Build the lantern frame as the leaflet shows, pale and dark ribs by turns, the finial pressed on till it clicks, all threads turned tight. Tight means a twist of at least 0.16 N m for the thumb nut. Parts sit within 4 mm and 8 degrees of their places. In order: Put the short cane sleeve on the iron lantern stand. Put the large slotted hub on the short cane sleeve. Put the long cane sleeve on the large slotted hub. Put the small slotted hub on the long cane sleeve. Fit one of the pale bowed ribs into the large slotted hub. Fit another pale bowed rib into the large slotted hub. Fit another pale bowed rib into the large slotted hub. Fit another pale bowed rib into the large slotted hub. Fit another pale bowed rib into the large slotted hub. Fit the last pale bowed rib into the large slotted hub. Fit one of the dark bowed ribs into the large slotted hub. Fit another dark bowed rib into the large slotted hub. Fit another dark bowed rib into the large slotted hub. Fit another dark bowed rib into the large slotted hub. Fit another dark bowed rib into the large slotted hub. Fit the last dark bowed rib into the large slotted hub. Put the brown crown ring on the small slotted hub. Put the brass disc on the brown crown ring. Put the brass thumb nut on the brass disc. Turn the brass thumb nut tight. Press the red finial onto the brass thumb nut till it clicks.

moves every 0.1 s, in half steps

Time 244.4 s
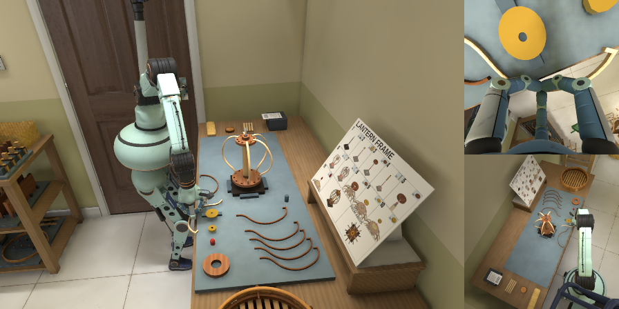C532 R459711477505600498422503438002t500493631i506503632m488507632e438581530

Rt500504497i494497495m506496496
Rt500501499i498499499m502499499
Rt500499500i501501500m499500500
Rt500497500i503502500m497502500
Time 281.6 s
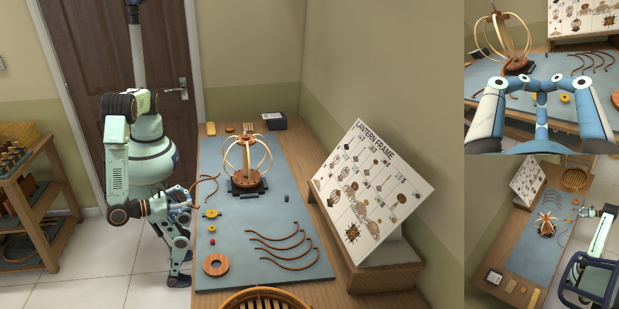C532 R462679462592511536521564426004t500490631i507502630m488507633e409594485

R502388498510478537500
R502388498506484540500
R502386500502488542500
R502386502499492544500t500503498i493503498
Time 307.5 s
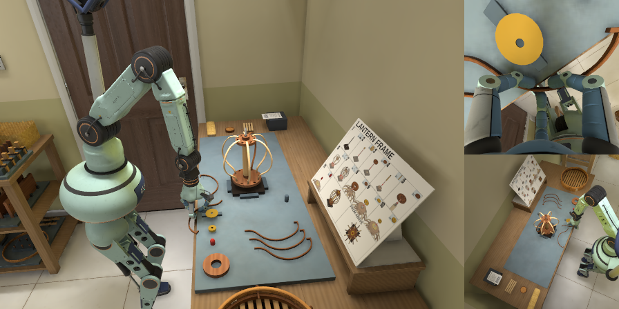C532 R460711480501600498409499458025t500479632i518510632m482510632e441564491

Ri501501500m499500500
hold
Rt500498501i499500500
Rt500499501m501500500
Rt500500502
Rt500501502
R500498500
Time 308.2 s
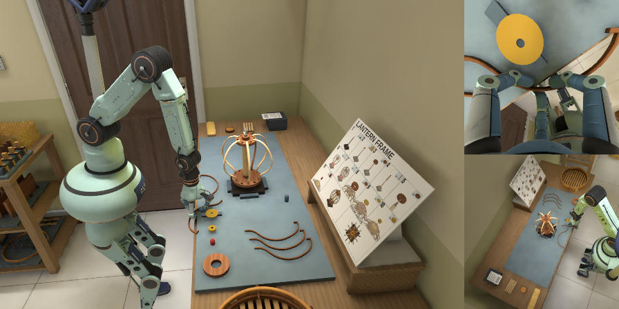C532 R461711480501600498409500458026t500478633i518511632m482510632e441563491

R500484500t500501501
R498470498502496502500
R495468490511482507500t500501499
R494472483519468510500t500501499
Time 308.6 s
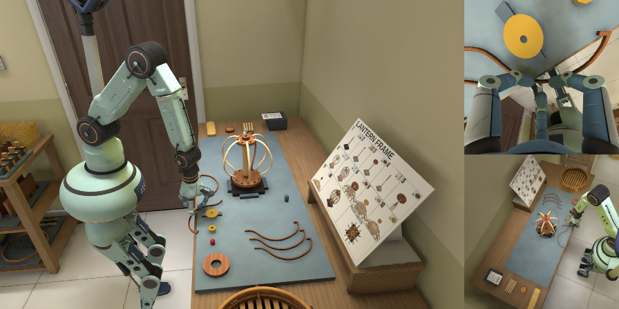C532 R460705478497600503414499450025t500479633i518511632m482510632e437560491

R493482477529460507500t500501499
R489490475536460502500
R489492473542460494500
R489492473544462483500
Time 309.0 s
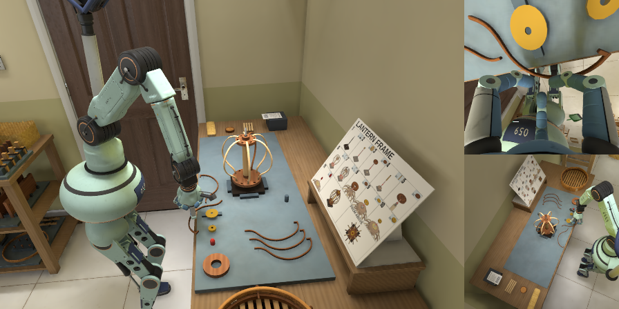C532 R458702474494596528432517429025t500479633i517511632m482510632e434562480

R489494473547468473500
R487496475545474465500
R488496477540480458500
R488496477537484452500
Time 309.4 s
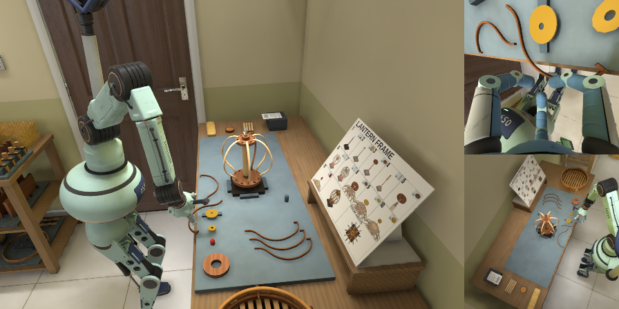C532 R456701469511581557456556430025t500479633i517511632m482510632e430568464

R488496479533488446500
R488496481528494443500
R486498483522500439500
R486498483516506438500
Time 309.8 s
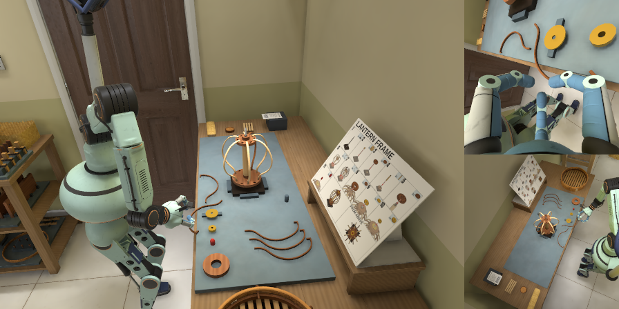C532 R454699466539558571488580442025t500479633i517511632m482510632e422578447

R488498483510510439500
R488498485506514439500
R489498487500518440500
R489500487496522442500
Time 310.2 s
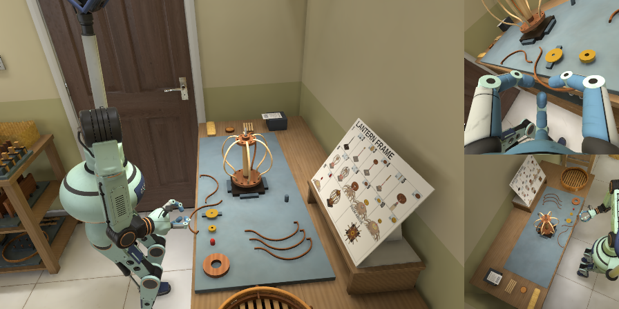C532 R452698462568531566518580443025t500479633i517511632m482510632e413590435

R491500487490528445500
R491498489484532447500
R491498489479534452500
R491498489477532458500
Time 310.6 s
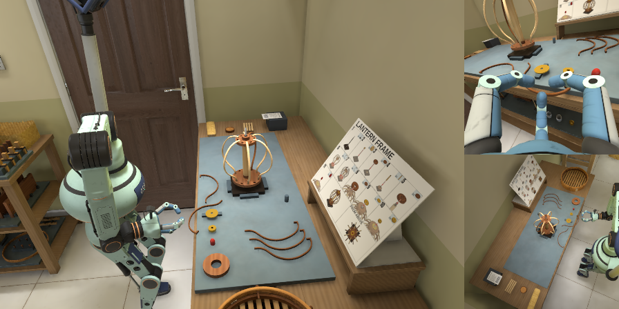C532 R451697459589508545530563428025t500479633i517511632m482510632e406603426

R493498493481526470500
R495498494484520480500
R498500498491512489500
R500500498495506494500
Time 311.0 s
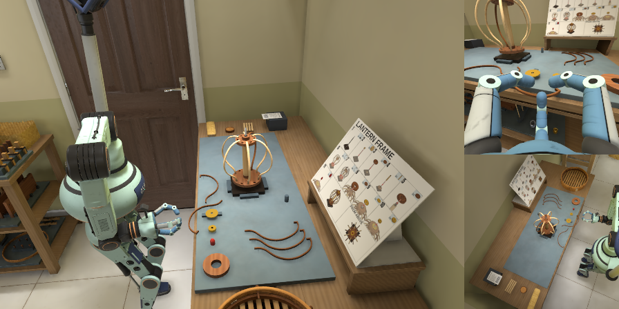C532 R450696458594500533528551419025t500479633i517511632m482510632e403610424

R500500500
R500500500500500500500
hold
hold
R500516500
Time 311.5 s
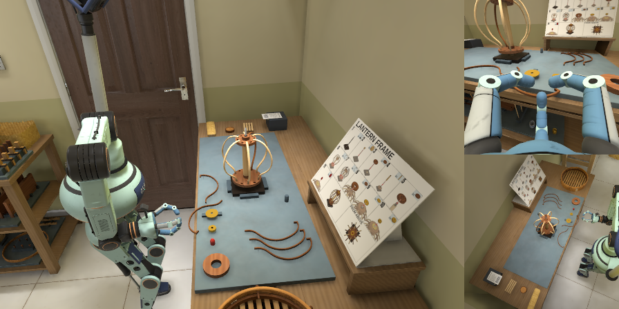C532 R450697457594500533528551419025t500479633i517511632m482510632e403611424

R502534500
R506548499500498500500
R510552501500498502500
R519538506
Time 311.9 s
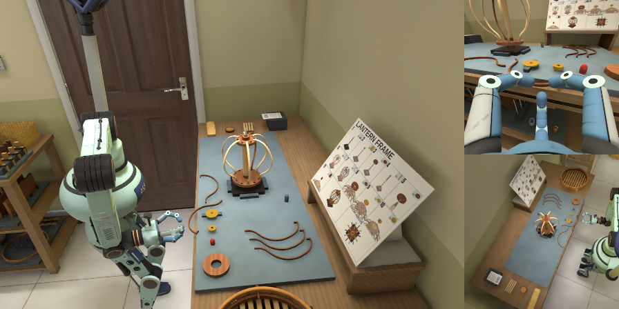C532 R452707458594500534529551419025t500479633i517511632m482510632e405620423

R527520511
R530510513500500500500
R527504509
R517502506
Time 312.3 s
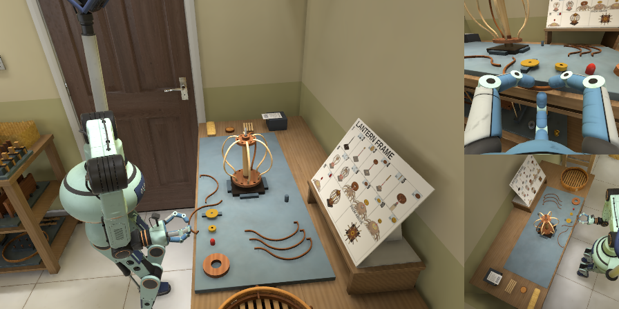C532 R458708460594500534529551419025t500479633i517511632m482510632e412623426

R506500503
R502500500
hold
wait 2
Rt500505500i496497500m504497500
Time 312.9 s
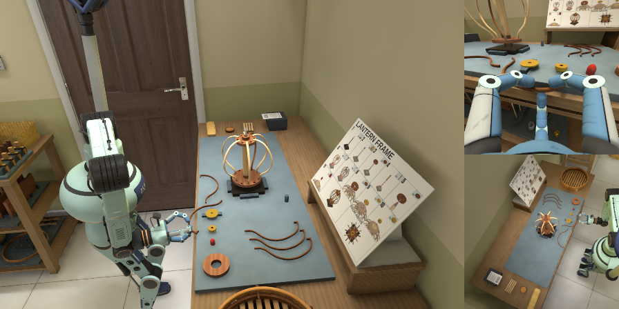C532 R458708460594500534529551419025t500479633i517511632m483510632e413623427

hold
Rt500505500m504497500
Rt500504500i496497500m504498500
Rt500504500i496498500m504498500
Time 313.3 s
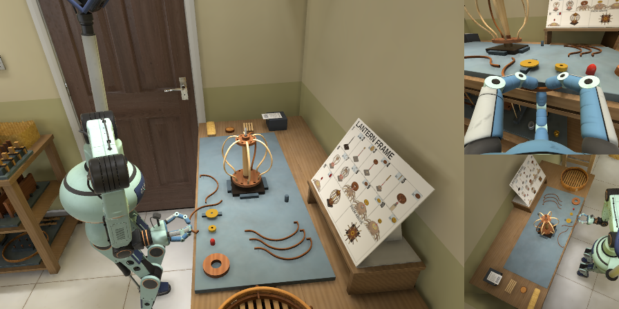C532 R458708460594500534529551419014t500485633i513507633m487507633e413623427

Rt500504500i496498500m502499500
Rt500499500i495498500m500500499
Ri495498500m500500499
Ri495497499
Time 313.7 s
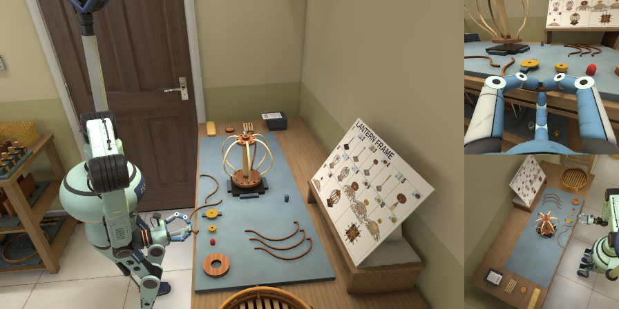C532 R458708460594500534529551419011t500486633i510505633m486508633e413623427

Rt500502499i498499498m503499498
Rt500504498i498499497m505498497
hold
Rt500502499m504498498
